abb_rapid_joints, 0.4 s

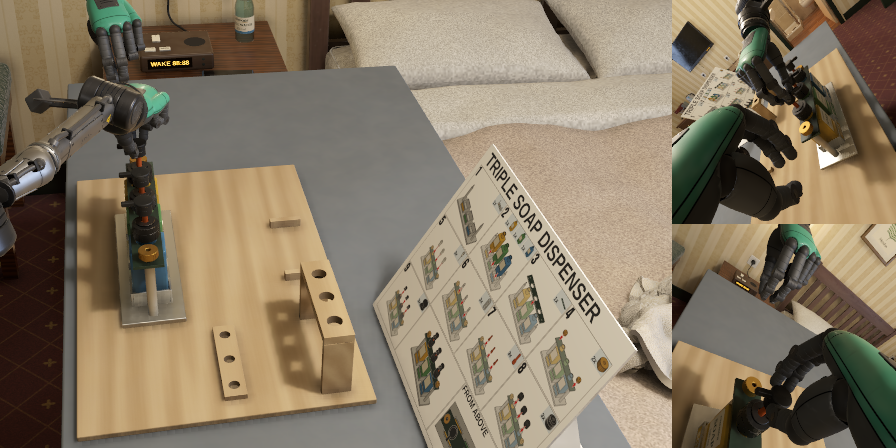R joints 130 32 -108 104 126 -27 -17, 494 99 185, 8 32 -94, 25 91 33, 17, tips 15 30 124, 24 60 125, 7 63 125, -10 43 56, -22 42 51. L joints 111 83 -82 100 139 -75 -63, 472 282 204, 12 -27 -95, -16 94 -29, 20, tips 15 -29 124, 24 -64 126, 6 -64 126, -10 -40 66, -22 -39 60. Torso joints 168. Base. Camera 483 -1174 902, 20 80 -56, 98 -22 4
T_ROB_R: MoveAbsJ [129.9,31.9,-108.0,103.9,126.2,-26.7,-17.2], vmax, fine, tool0;
T_ROB_R: g_MoveTo 16.6;
T_ROB_R: Set_thumb [14.9,30.0,123.7];
T_ROB_R: Set_index [23.6,60.5,124.9];
T_ROB_R: Set_middle [6.6,62.8,125.0];
T_ROB_R: Set_ring [-10.0,43.5,55.6];
T_ROB_R: Set_little [-22.3,42.0,50.9];
T_ROB_L: MoveAbsJ [111.1,82.8,-82.2,100.4,139.2,-75.2,-62.8], vmax, fine, tool0;
T_ROB_L: g_MoveTo 20.4;
T_ROB_L: Set_thumb [14.5,-29.0,124.2];
T_ROB_L: Set_index [23.7,-64.5,125.9];
T_ROB_L: Set_middle [6.1,-64.3,125.6];
T_ROB_L: Set_ring [-9.9,-40.1,66.2];
T_ROB_L: Set_little [-21.6,-38.7,59.7];
Set_torso [168.0];
Set_base [0.0,0.0,0.0];

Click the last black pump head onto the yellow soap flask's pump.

T_ROB_R: MoveAbsJ [129.3,31.8,-108.4,104.0,125.8,-26.2,-17.2], vmax, fine, tool0;
T_ROB_R: g_MoveTo 1.6;
T_ROB_R: Set_thumb [16.4,48.6,118.2];
T_ROB_R: Set_index [22.4,52.8,122.0];
T_ROB_R: Set_middle [5.8,50.2,120.0];
T_ROB_R: Set_ring [-10.1,43.7,55.3];
T_ROB_R: Set_little [-21.3,41.2,50.8];
T_ROB_L: MoveAbsJ [111.1,82.7,-82.2,100.2,139.2,-75.2,-62.8], vmax, fine, tool0;
T_ROB_L: g_MoveTo 20.7;
T_ROB_L: Set_thumb [14.4,-28.6,124.9];
T_ROB_L: Set_middle [6.1,-64.2,125.6];
T_ROB_L: Set_ring [-10.0,-40.1,66.3];
T_ROB_L: Set_little [-20.6,-38.6,59.4];
Set_base [0.0,0.1,0.0];
